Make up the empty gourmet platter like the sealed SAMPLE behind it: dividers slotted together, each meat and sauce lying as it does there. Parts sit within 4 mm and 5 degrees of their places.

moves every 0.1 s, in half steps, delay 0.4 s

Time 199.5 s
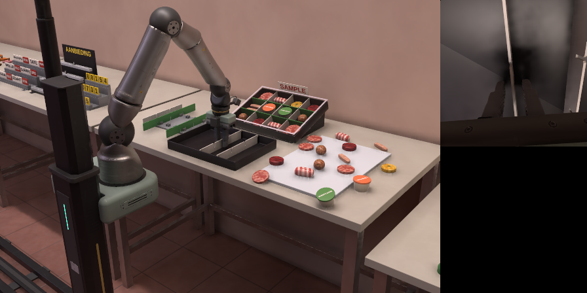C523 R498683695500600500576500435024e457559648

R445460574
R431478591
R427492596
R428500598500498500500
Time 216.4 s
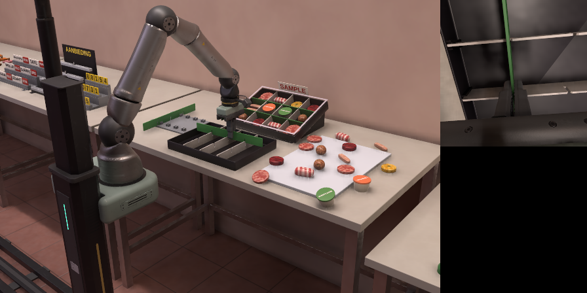C523 R508678700502600499435500424002e453559658

R500510500
R500510500
R500512500
R500512500
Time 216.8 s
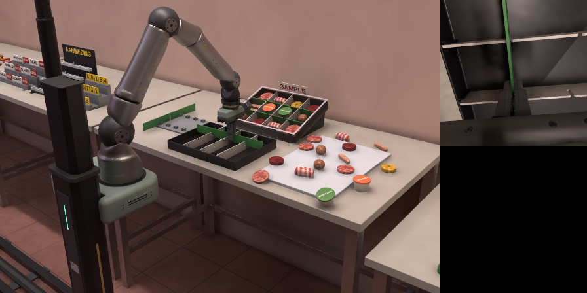C523 R508680700501600500435501424002e455560658

R500512500
R500508500
hold
hold
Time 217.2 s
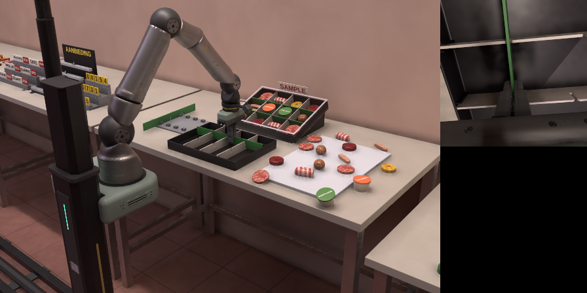C523 R508683700501600500435501424002e456561659

R500502500500500500522
hold
hold
hold
R501494498
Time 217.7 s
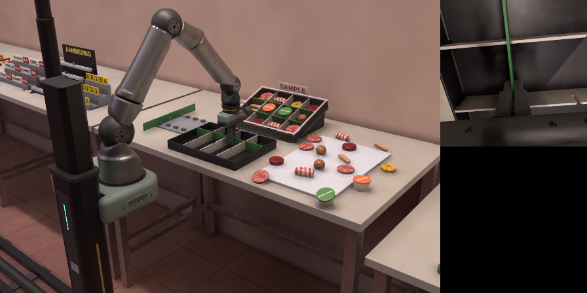C523 R508684700501600500435501424002e457562659

R501480498
R499462502
R495442507500496500500
R483436520500486500500
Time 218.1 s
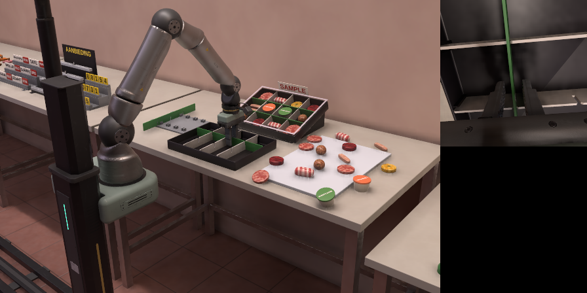C523 R508684700501600500435501424024e457562659

R463446545500476500500
R448464563499468502500
R443482570499462502500
R443492570500460500500
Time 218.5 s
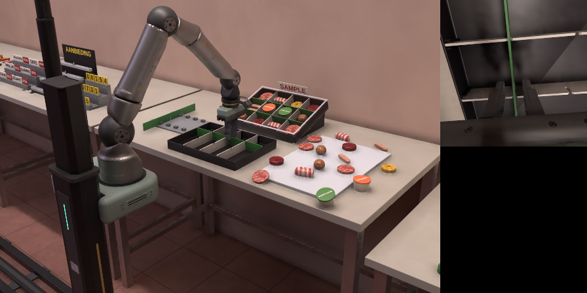C523 R508676700501600500436501423024e453559657

R444498568500458500500e498504516
R445500567500456500500
R448502563500456500500
R446500565500454500500
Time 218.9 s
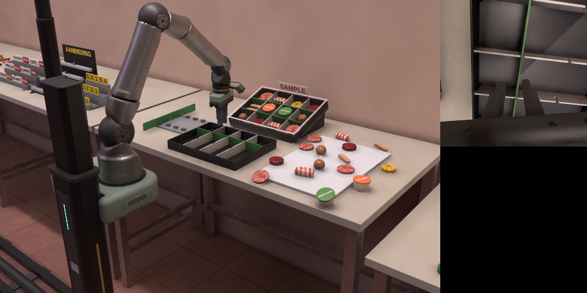C523 R498667712500600500456500410024e447557658

R448500563500454500500
R450500563500454500500
R448500563502454501500
R448500563502456501500
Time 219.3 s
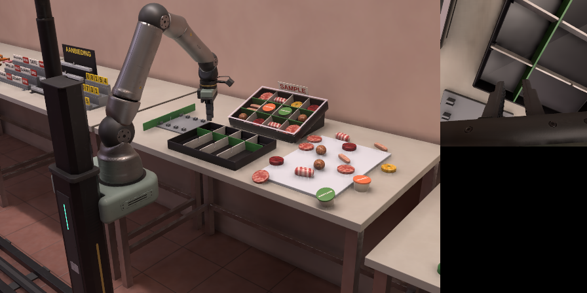C523 R486667727501600500487500401024e447558663

R448500563500456500500
R446500565500456500500
R445502567500456500500
R443500570500458500500e506528543
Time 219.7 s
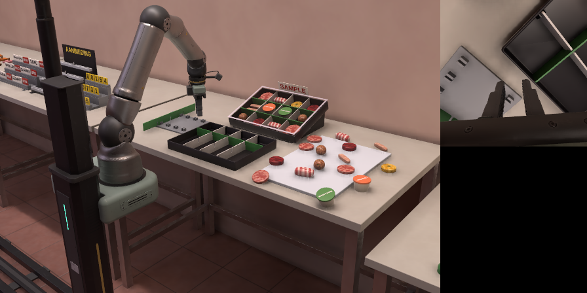C523 R474667741500600500523500403024e447561669

R442500572500460500500
R443500570500464500500
R444500568500470500500
R454500558500480500500
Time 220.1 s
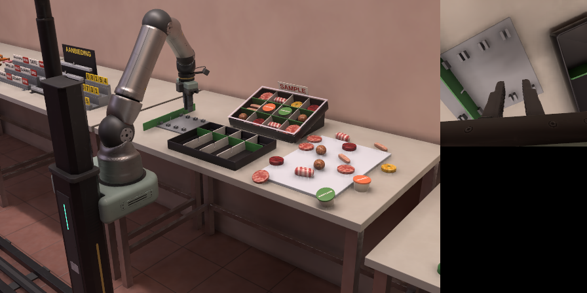C523 R463667756500600500554500416024e447565678

R468502538502490501500
R481500523
hold
hold
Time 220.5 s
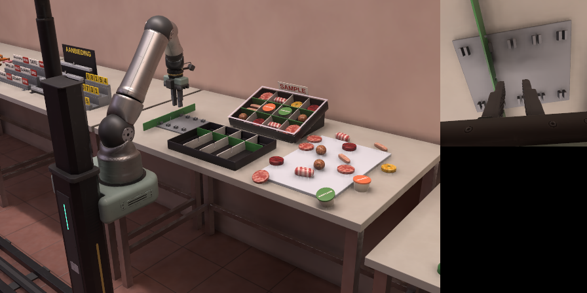C523 R450667771500600500575499433024e447572688

hold
hold
R498514499
R498532499
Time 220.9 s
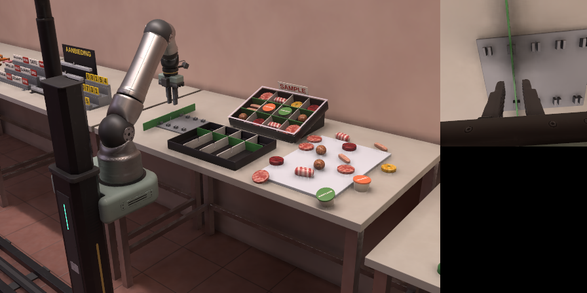C523 R445667777500600500578500437024e446575693

R499554502
R502566501
R502558501
R500538500
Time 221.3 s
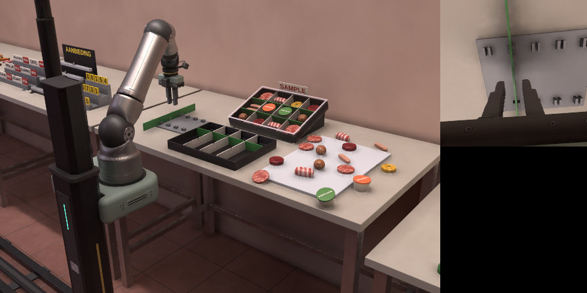C523 R445668777500600500577500437024e446575693

R498518499
hold
hold
R502498501498498499500
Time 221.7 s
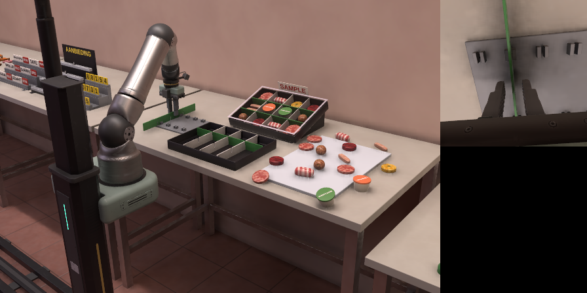C523 R445681777500600500577500437024e447580697

hold
R500500500500500500500
R500500500502500501476
hold
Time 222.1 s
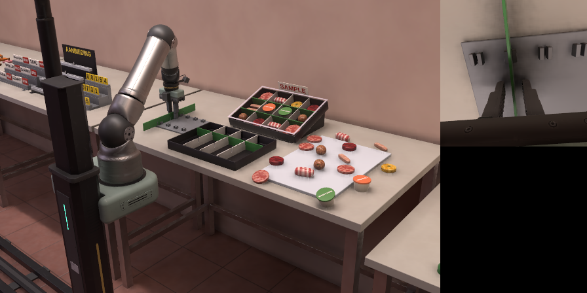C523 R445683777500600500577500437024e447581698

hold
hold
R500498500
R500484500
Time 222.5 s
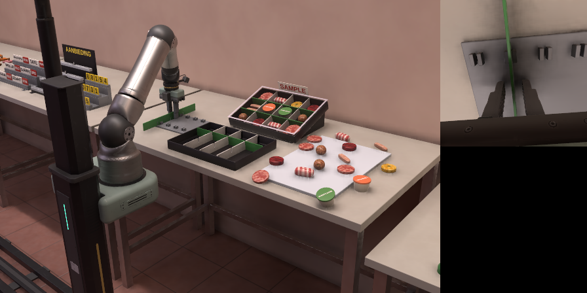C523 R445683777500600500578500437013e447581698

R500468500e501488488
R501448496500502500500e499480480
R506438487498506499500e495472472
R521448461498516499500e498460457
R534468435500524500500
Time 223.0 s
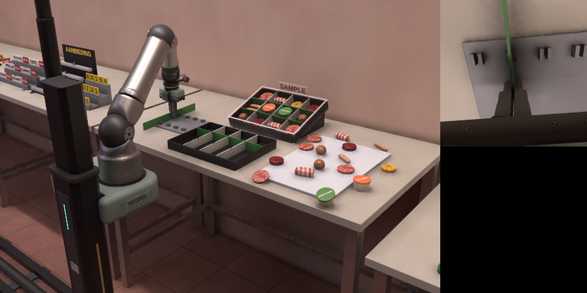C523 R445682777500600500578500437002e447580697

R545484419500532500500
R547492413498538499500
R547498413498542499500
R545500416500544500500
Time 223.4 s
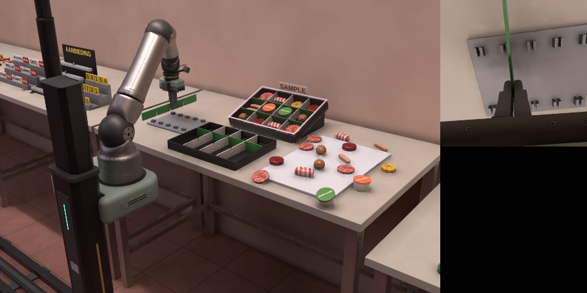C523 R447670773500600500574499433002e447574691

R545500419500544500500
R544500421498546499500
R541500421498546499500
R542500424498546499500
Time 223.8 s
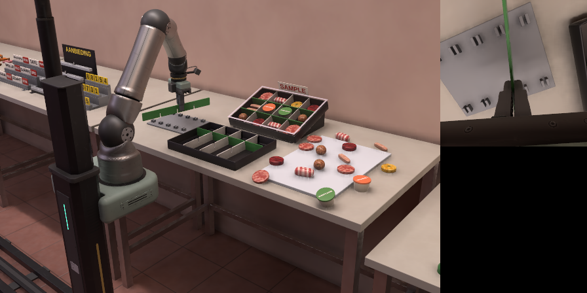C523 R457668755501600500553499415002e446564677

R543500422500546500500
R543500422501548498500
R541498421500548497500
R541500421498546499500
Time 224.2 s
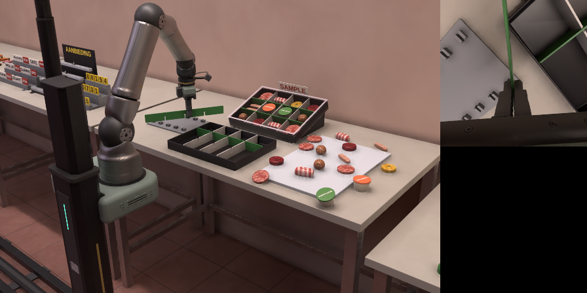C523 R467668737501600499520499402002e442558667

R543500418500544500500
R546500418500542500500
R547500413498542499500
R547504413500540497500
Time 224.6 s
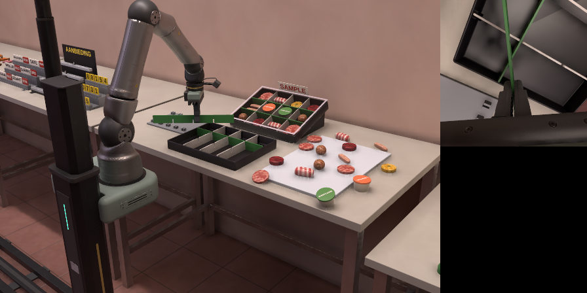C523 R476668720502600499484500401002e439554658

R545510416501534498500
R542514424500526500500
R530518448498516499500
R515520472
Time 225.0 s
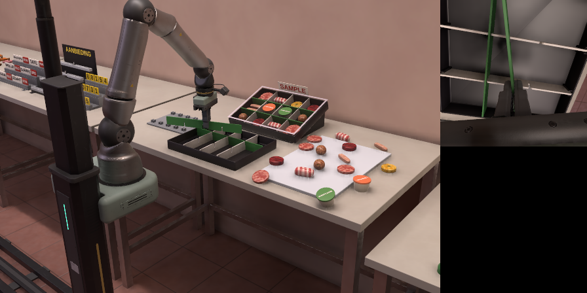C523 R486668701502600498453499412002e437552652

R505514489
hold
hold
hold
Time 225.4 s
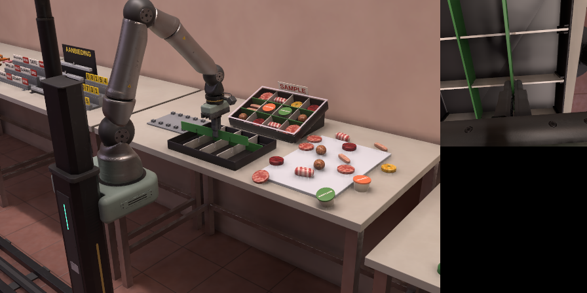C523 R494671686502600498436500424002e438551648

hold
R500500500
R500502500
R500506500
R500510500
R500512500
R498510499e511504495
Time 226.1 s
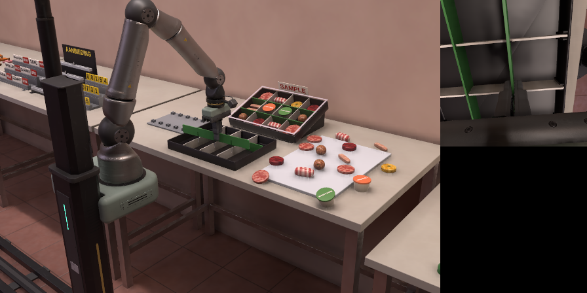C523 R495673684503600498435500424002e439552648

R496510502e510504497
R498510503502502501500
R498510503
R497510500502500501500
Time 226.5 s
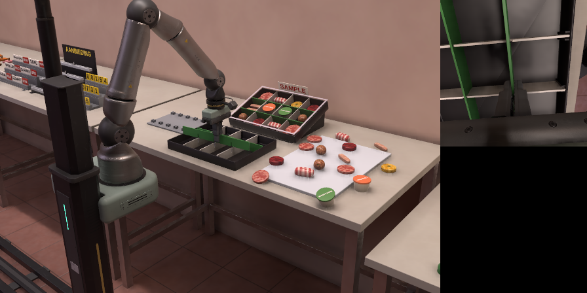C523 R495675684503600498435500424002e441552649

R497510500
R499512502500500503500
R500512500502500504500
R500512500
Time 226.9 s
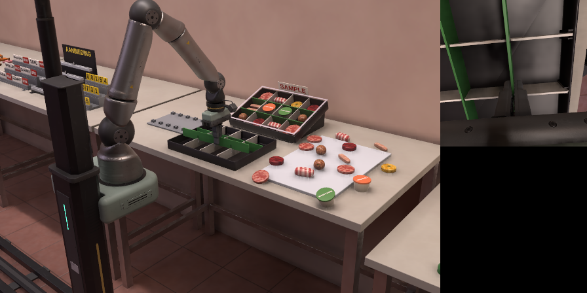C523 R495677684502600498435500424002e443553649

R500510500502500501500
R500510500
R500512500
R500512500
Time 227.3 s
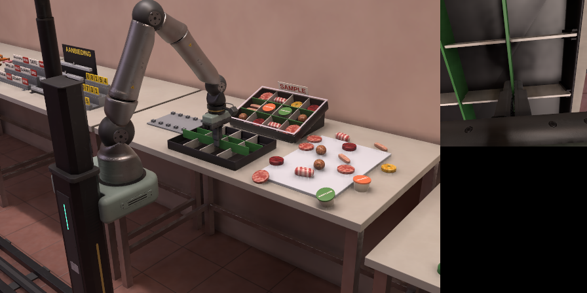C523 R495679684500600500435500424002e445554649

R500512500
R500510500
R500508500
hold
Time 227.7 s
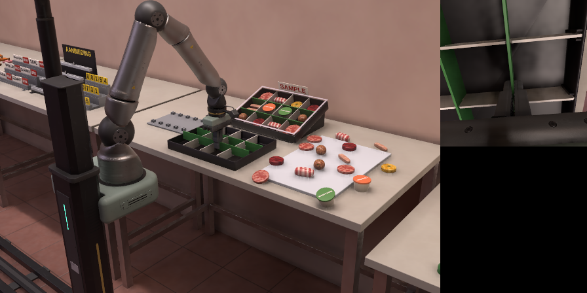C523 R495682684500600500435500424002e447554650

hold
R500502500500500500540
R500502500500500500540
R500502500500500500540
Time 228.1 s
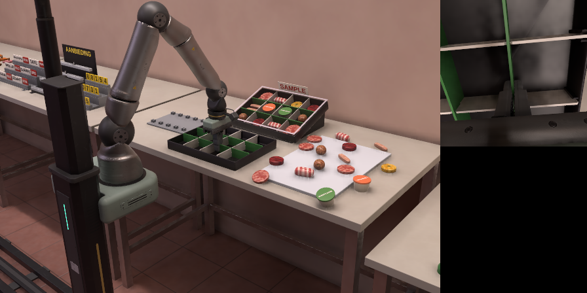C523 R495684684500600500435500424002e448555651

R500500500500500500527
hold
hold
hold
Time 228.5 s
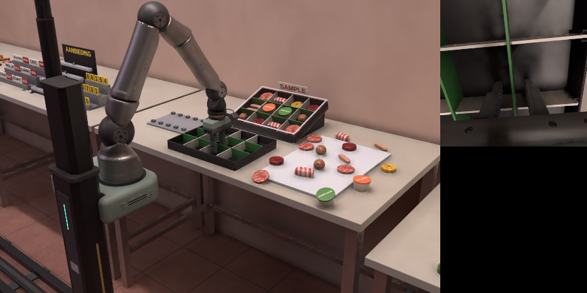C523 R495684684500600500435500424043e448555651

R500490500
R500478500
R500462500
R500450500
R498454499
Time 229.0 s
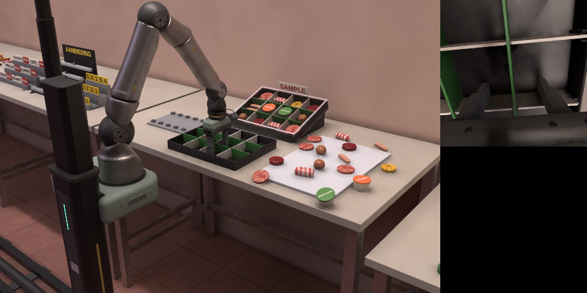C523 R495684684500600500435500424070e448555651

R500468500
R502486501
R500496500
hold
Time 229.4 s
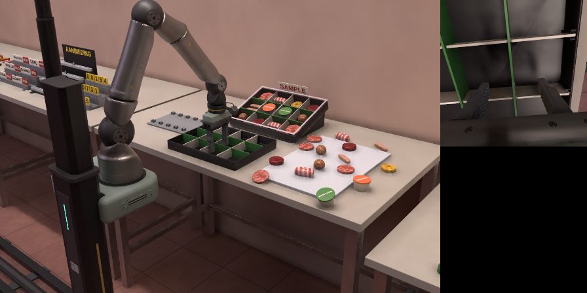C523 R495676684500600500435500424070e443553648

hold
hold
B500493500
B501481500
B501466499
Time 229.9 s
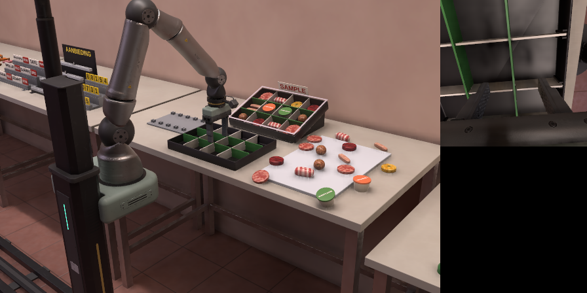C523 R495672684500600500435500424070e440552647

B501454499
B502446499
B502442499
R500500500 B502441499
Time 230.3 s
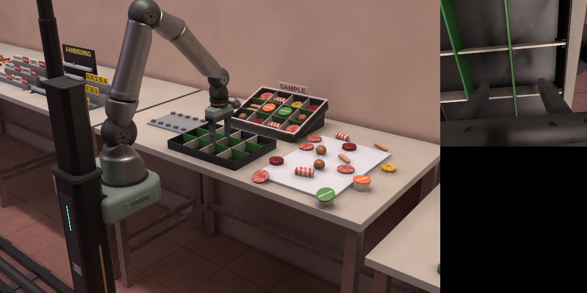C523 R499672681500600500435500424070e443552645

B502445499
B501453499
B501464499
B501477499
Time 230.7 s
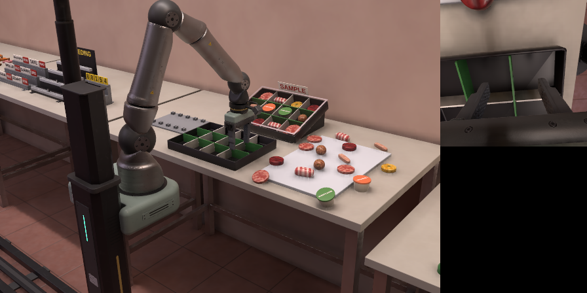C523 R517672664500600500435500424070e459552630

B500491500
hold
hold
hold
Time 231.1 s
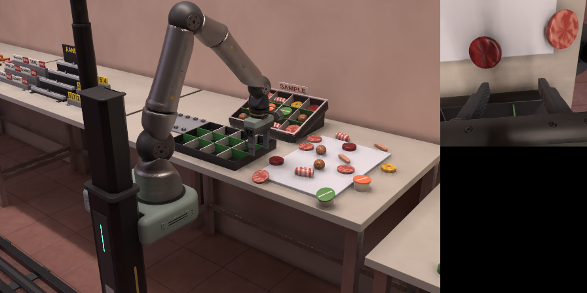C523 R532672651500600500435500424070e476552615

hold
hold
R502488497
R505474489501498498500
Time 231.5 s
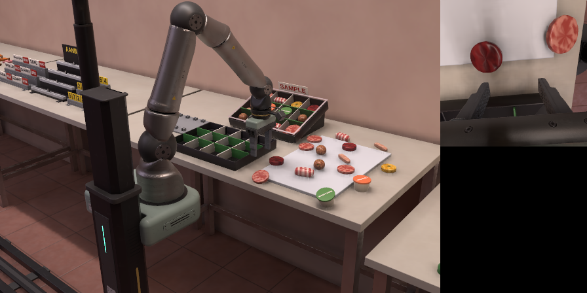C523 R532672651500600500435500424070e477552614

R520466465505496496500
R536464439506494495500
R548474419507492493500
R554486406509488491500
R556494400509488491500
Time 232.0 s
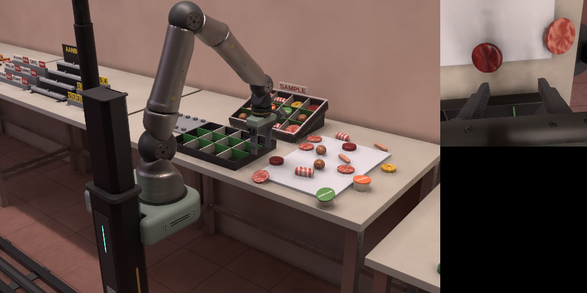C523 R533669650501600500435501424070e475551613

R556498400508488489500
R558500401509486487500
R558500401509486487500
R558500401509486487500
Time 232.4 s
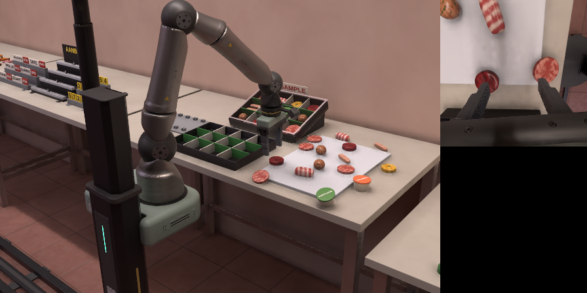C523 R542664633505600507440509420070e472549606

R557500403509486487500
R558500401508488489500
R556502400506490487500
R552508409505490489500
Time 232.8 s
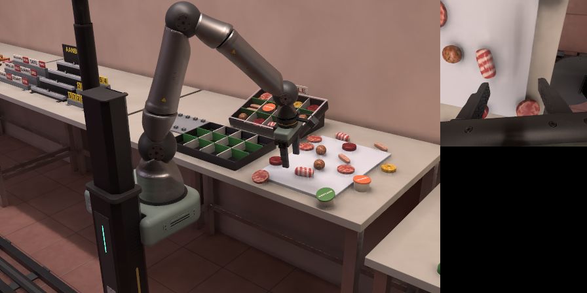C523 R555663611513598515450519416070e476550601

R544512421503492492500
R529518449e532518466
R513520475
R504512491
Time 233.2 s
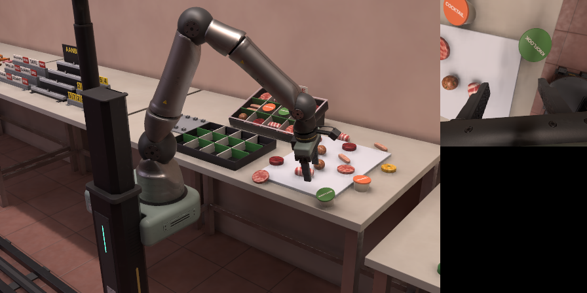C523 R568663589520595523460529413070e485554593

R503504500
hold
hold
hold
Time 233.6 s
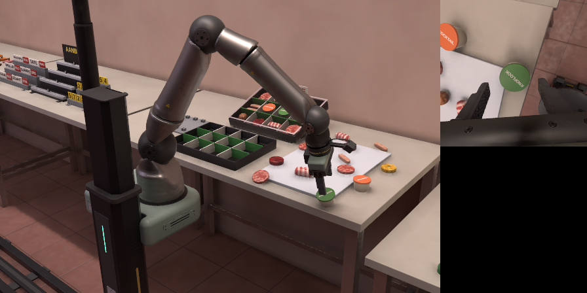C523 R574667577522594525464532412070e492558586

hold
R499500502
hold
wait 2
R500502500
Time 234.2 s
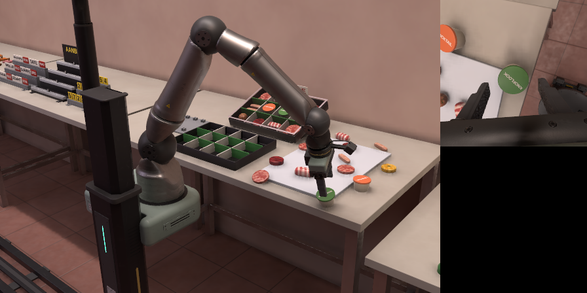C523 R574668577523594525464532412070e493558586

R500506503
R501510506
R501510506
R502510504
R500510503
R500508503
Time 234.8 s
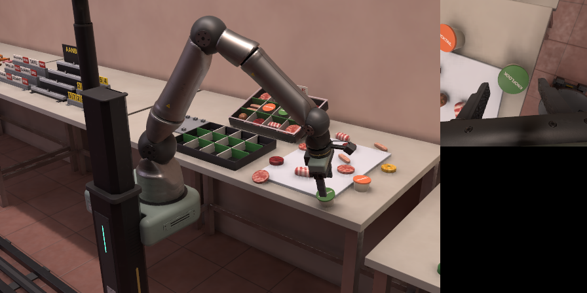C523 R574668577523594525464532412070e493558586

R500508503
R500510503
R500510503
R502510504
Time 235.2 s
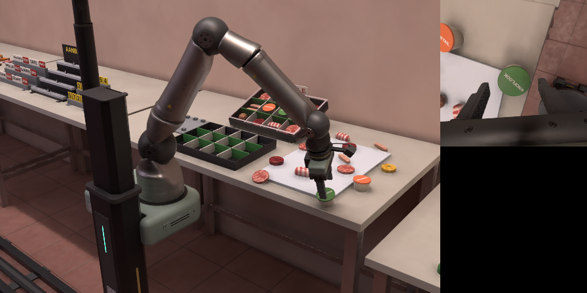C523 R575670578523594525464532412070e494558585

R502510504
R500512503
R500512503
R503510502
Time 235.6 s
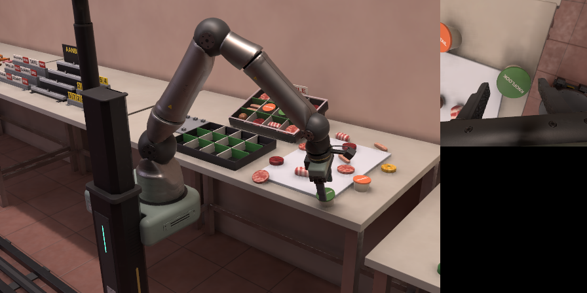C523 R575672579523594525464532412070e495559585

R502510504
R502510504
R500510503
R500510503
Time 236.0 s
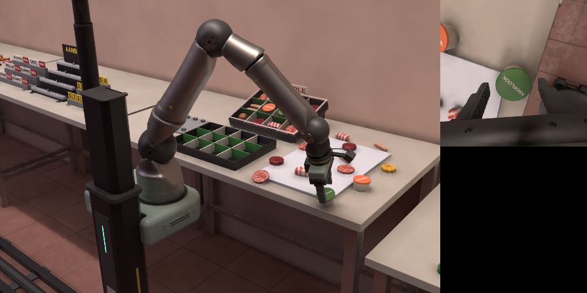C523 R575675580523594525464532412070e497560585

R500512503
R502512504
R502510504
R502510504
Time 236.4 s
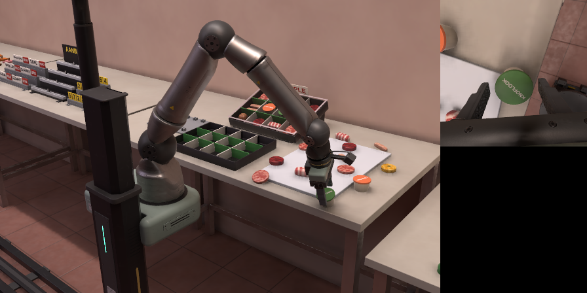C523 R575677580523594525464532412070e498561585

R502508501
hold
R500500500
hold
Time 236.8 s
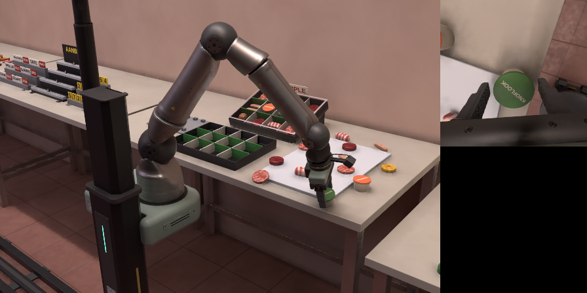C523 R576680581523594525464532412070e499562584

R500500500500500500497
R500500500500500500496
R500500500500500500497
hold
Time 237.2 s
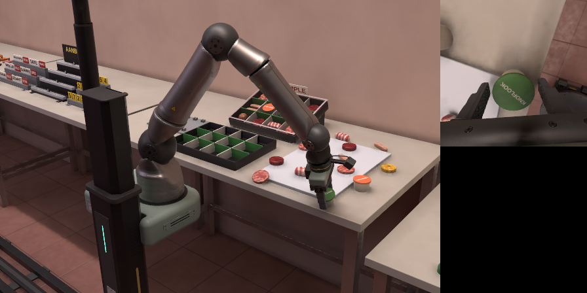C523 R576681581523594525464532412070e500562584

R500500500500500500497
hold
R500500500500500500497
hold
